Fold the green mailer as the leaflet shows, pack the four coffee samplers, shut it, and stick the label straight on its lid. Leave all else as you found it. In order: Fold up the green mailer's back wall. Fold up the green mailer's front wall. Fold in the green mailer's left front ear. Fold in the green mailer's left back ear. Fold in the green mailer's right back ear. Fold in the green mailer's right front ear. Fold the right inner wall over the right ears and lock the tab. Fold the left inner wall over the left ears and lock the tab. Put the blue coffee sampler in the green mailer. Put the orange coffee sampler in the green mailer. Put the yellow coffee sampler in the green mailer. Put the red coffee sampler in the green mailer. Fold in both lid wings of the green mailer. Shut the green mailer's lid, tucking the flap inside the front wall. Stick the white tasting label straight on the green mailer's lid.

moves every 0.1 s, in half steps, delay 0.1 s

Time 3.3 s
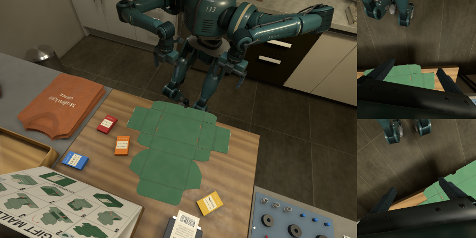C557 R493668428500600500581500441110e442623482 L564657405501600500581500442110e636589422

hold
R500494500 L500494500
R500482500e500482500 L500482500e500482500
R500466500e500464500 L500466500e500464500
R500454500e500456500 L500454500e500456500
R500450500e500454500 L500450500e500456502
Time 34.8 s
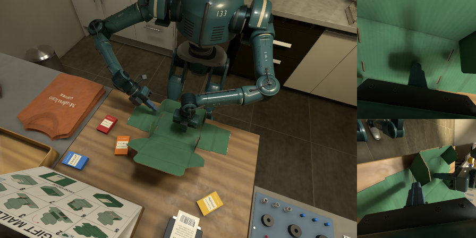C557 R482688382568571479567429479000e412636459 L518699360500600500595500469000e591631371

R395500492515500550500e488456487 L502424501502512499540e510458489
R372506500522500569500 L507394496502540501540e519440487
R369516511525500578500 L515396496502570501540e524442490
R388514513522500571500 L524424490504584501540e525454493
R414510510517500556500 L531454484504586501540
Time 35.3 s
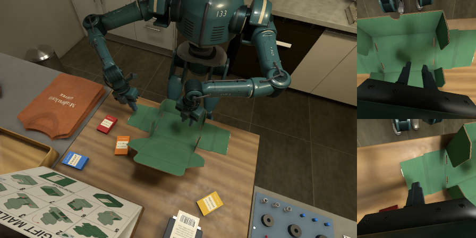C557 R454690383521597493593478471000e410628454 L521677360499600501577502436034e595620368

R450508505510500532500 L540480477504586501540
R480504503506500515500 L545496474504586501540
R494502502502500506500 L544504472504586501540
L543506474504584501540
L536504478504570501536
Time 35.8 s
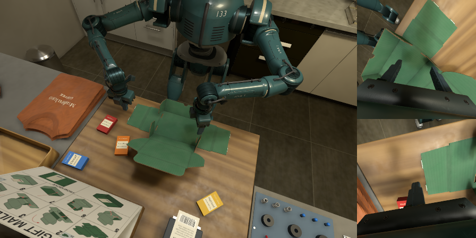C557 R444691384500600500595500470000e411627450 L533674352501600506497506400083e605617369

L527502485502550499500
L514502492500528500500
L505502497500512500500
hold
hold
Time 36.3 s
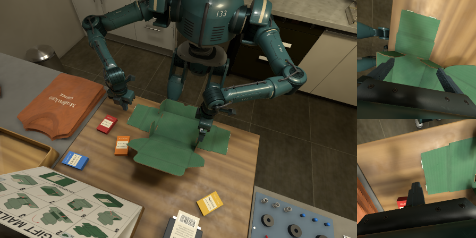C557 R444691384500600500595500470000e411627450 L537674350502600507472507404110e607617369

L500500500
hold
R501500502
hold
R501500502
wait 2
L499518502e500498500
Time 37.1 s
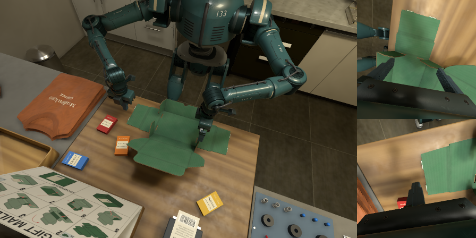C557 R444691384500600500595500470000e411627451 L537674350502600507472507404110e607617369

L498532507502502499500e498506501
L500526515500502500500e502510501
L506514521496500501500e516510504
L506510523490498503500e520508505
L503514520488498503482e520506505
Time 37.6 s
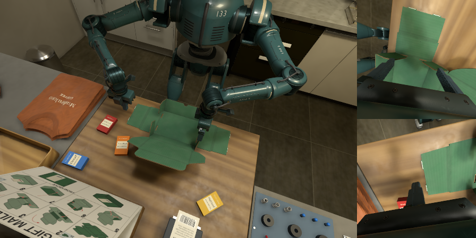C557 R444691384500600500595500470000e411626451 L537679354501600503472503404110e609619370

L502512514492500502500e511506503
L500512508498500501463e504502501
L497514505500502500500e500502500
L497514503500502500461e498506501
L497516503500502500500
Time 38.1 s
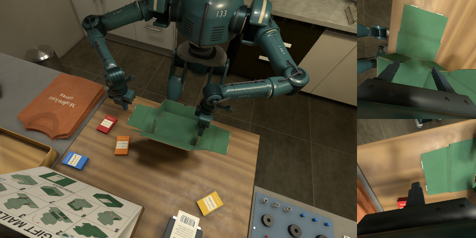C557 R444691384500600500595500470000e411627451 L537681356500600499472499404079e611619370

L497516503500502500460
L497518503500502500500
L497520503500502500460
L497522503502502499468
R500506500 L499522502
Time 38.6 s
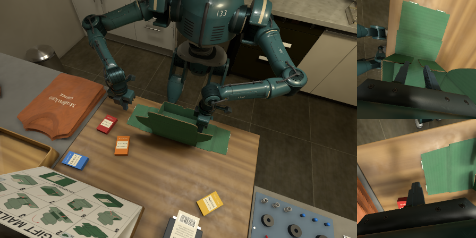C557 R444691384500600500595500470000e411626451 L536683356500600499470499405034e610620370

R504532499 L499522502
R510558497 L500518500502500499500
R521544493 L500514500
R530518490
R521504493
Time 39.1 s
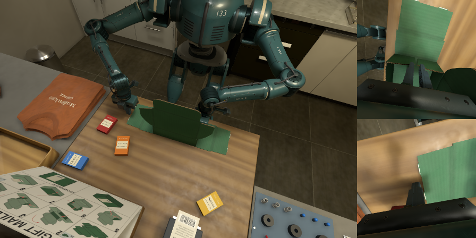C557 R448699383500600500595500470000e413630449 L536686357500600500470500405014e609621370

R510502497
hold
hold
R508492498
R510480497498498492500
R511468495493500479500
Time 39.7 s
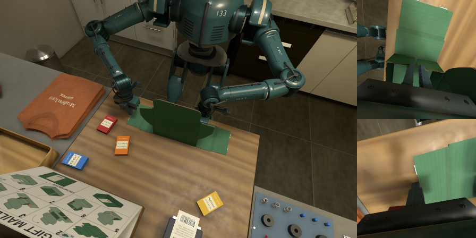C557 R449698383500600500595500470000e413630448 L536686357500600499470500405014e609621370

R511462495489500464500
R515462494484498446500
R521462493481498435500
R529462491480500433500
R530464488480500437540
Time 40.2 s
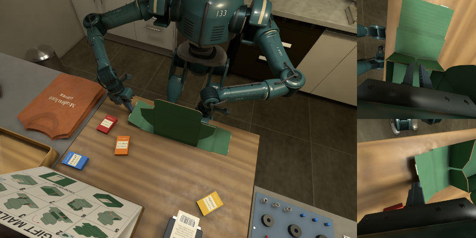C557 R453688382543589487585455473000e409629461 L536686357500600499470499405015e609621370

R524474490484500453540
R516486492491502471540e499502511
R511494495496500486540
R503498497499500496532
hold
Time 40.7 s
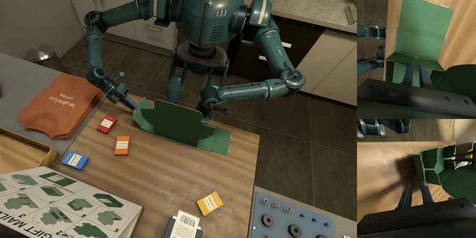C557 R458683380568570478567428479027e409630464 L536685356500600499470499405016e609621370

hold
hold
hold
R527506491497500488513
R550512485494500477500
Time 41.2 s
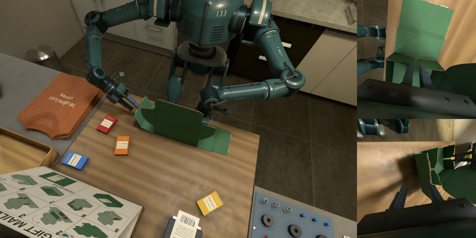C557 R458683380568570478567428479050e409630464 L536685356500600499470499405016e609621370

R552518484492498469500
R544520487490498468500
R536522489492500475500
R530518490496502485500
R526506489497504497500
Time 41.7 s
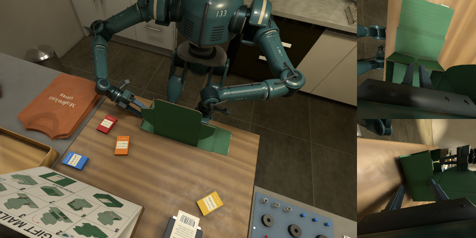C557 R470688377584548473546412486063e413640462 L536686356500600499470499405015e609621370

R524492490497508503493
R524480488494514508500
R528476487492520510487
R529480486492522519500
R528484487494522526500e483454492
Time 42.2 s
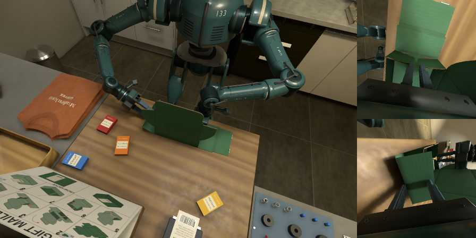C557 R476685374578549462547413485048e412639463 L536685357500600499470499405015e609621370

R524486488495520530500e485448481
R522488490495518528503e492458475
R520492491494514526500
R520498491495514528503
R522504490494514534500
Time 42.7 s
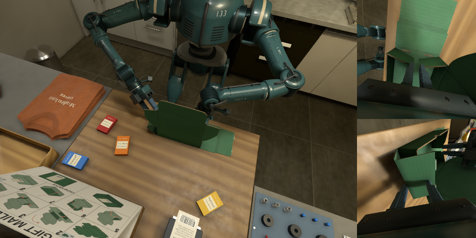C557 R482681371555564447565427480048e409628459 L536686357500600499470499405015e609622370

R528512487493516543500
R527520485496514549500
R521528486505508552500
R514534492513504550500
R504548499519500541500
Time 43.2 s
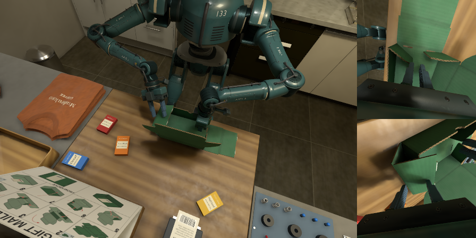C557 R488681368518577439587458474049e416635443 L536686357501600500470500405015e609622370

R492564502526498535496
R483580506531500533500
R474592511536502534491
R463602516538504534500e534512464
R497506495502500499500 L497504495
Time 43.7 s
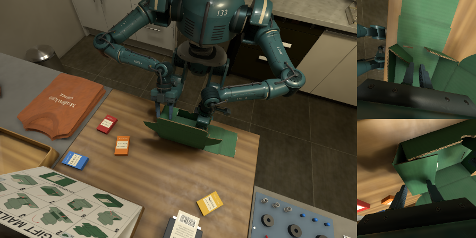C557 R493682366501585447595482473050e426635429 L537686357499600499470499405015e609622370

R493504496497500497510
R497506490501500502507 L496504499500500500500
hold
R498506501503500505500
R496506501
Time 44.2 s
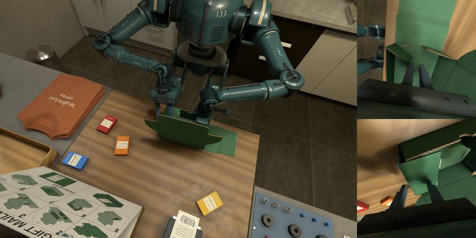C557 R493682365502585447594481473050e425635429 L536686356500600500470499405015e609622370

hold
hold
L508464498500498500540
L517430494500496500540
L535446485496488501540
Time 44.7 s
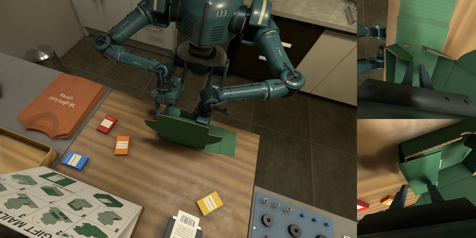C557 R493681365501585447595482474050e426635428 L536683356500600500471500404015e610621370

L550482479496484501540
L539498482498488501540
L516500492
L504502499
L502502499
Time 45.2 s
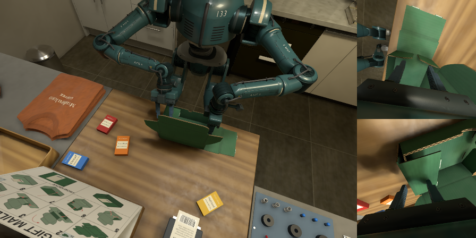C557 R493681365501585447595482474050e426635428 L545676353499600498480498402060e618617372

hold
hold
hold
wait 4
R498506494499500490500 L506526500500502500468
R499504488499500480500 L510548499498504501500
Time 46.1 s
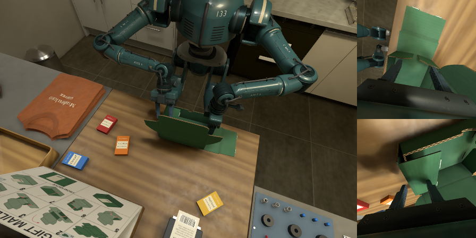C557 R493681365502584446595481474050e426635428 L546677352499600497479497402073e618617372

R497504490498500478500 L506542500e507512504
R497504497496500476500 L501524502500502500471
R496504499492500469500 L497518503502504499500
R494506500490500463500 L495516503502506499474
R496506499493500475500 L492516502504506499500
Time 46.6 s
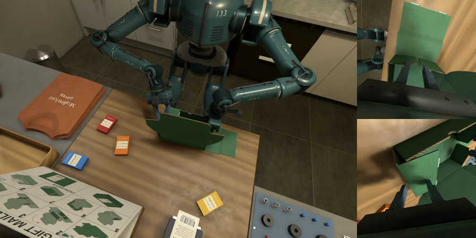C557 R493682363527576441584452476050e418637441 L546684353499600498475497403024e618620372

R498506501497500490500 L493520504506504498500
R501504498498500499500 L494522502
R503502497499502504500 L494522502
R505502497 L497522503
R507504496501500504500
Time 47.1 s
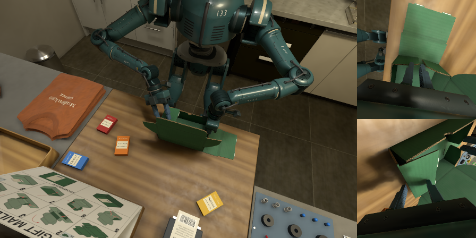C557 R493682363529574439583449477050e418638443 L546685353501600500473500404016e617621372

R505506497 L496522501
R505506497
hold
hold
hold
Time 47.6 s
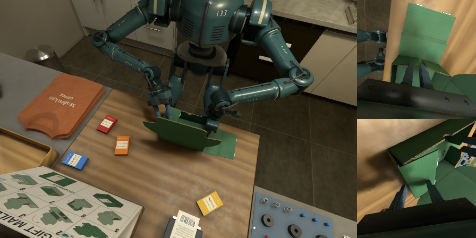C557 R494683363528574439583450477050e419639441 L546685353501600500473501404016e617621372

L497492503
L496468499
L498468484493502504500
R498502499501500502500 L500486475491504504540
L501498481494502502540
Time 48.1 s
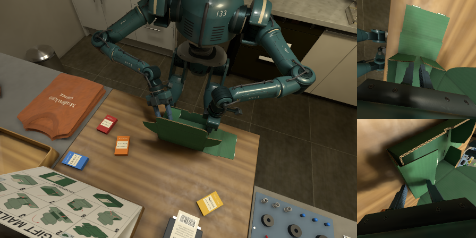C557 R494683363528574439583450477050e419639441 L545680351499600498472497404016e617619372

L500500492498500501540
L499500498498500501537
hold
hold
hold
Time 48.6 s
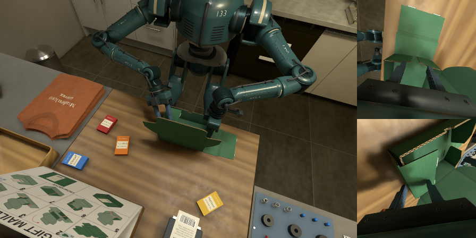C557 R494683363528574439583450477050e419639441 L545680350499600495471495404058e618618372

hold
L500502500
L500508500
L500514500
L500516500
L500516500
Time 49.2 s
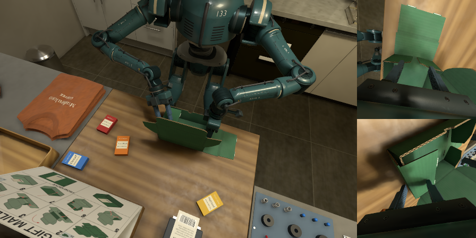C557 R494683363528574439583450477050e419639441 L545682350498600495471495404063e618620372

L498512501502500499500
L499514504502500499496
L498516507502500499500
L498518507504500499490
L498518507505500497500
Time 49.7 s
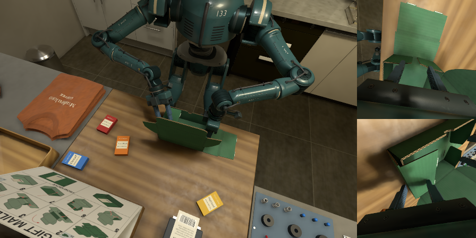C557 R494683363528574439583450477050e419639441 L545683350498600496471496404058e617620372

L498518507505500497492
L498520507506500498500
L499516502
hold
L501516502
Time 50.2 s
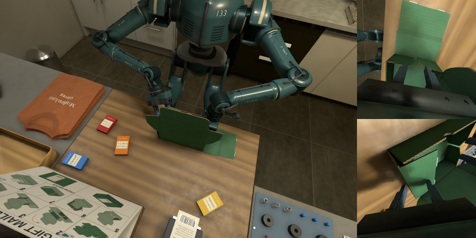C557 R494683363528574439584450477050e419639441 L544684351500600500471500404042e615621372

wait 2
R502506493503502512500
R503510489504504524500
R505510486505504528500
R503512489507504527500
R502522491511502528500e531494453
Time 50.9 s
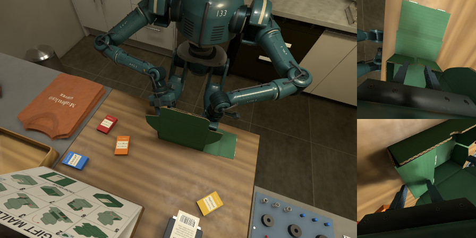C557 R495684361514580441590465474050e425640432 L544684351500600500471500404042e615621372

R499532496516500529496
R496536501520498528500
R495536503523498525494
R497534503522500521500
R497528503519500516496
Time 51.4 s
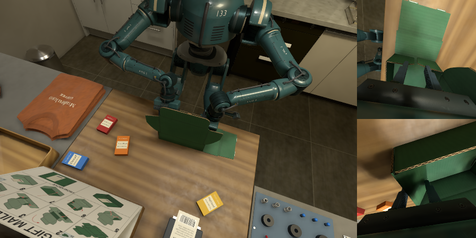C557 R495691361494588454595491471041e433639423 L544684351500600500471500404042e615621372

R493520504512500507500
R490514503507500502491
R486508504
R484504502502500499485
R482504503
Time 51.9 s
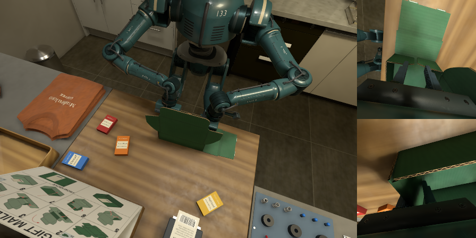C557 R494695362489592462596500471029e436639420 L544684351499600500471500404042e615621372

R484502502
hold
R492504502501500504492
R492504502501500504492
R498504499501500504495
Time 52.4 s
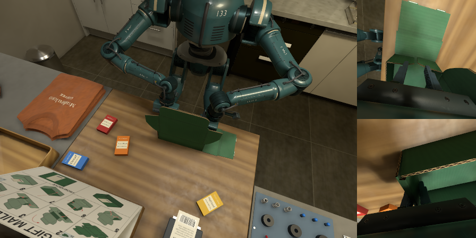C557 R491695363490592462596499471010e434639422 L544684351499600500471500404042e615621372

R498504499502500501495
R498504499500500500495
hold
hold
R493502498500500506510
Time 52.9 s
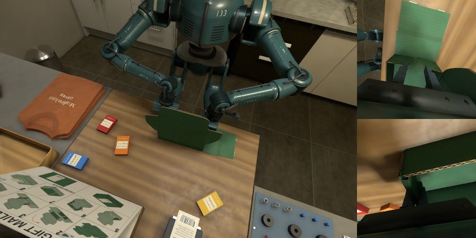C557 R491695363488592463596500471009e434639422 L544684351499600500471500404042e615621372

R488500495495500514500
R491498490485500522500
R494500485480498526500e520498482 L502516501
R496512485480498520500e514502490
R497524488486498510500e506510500
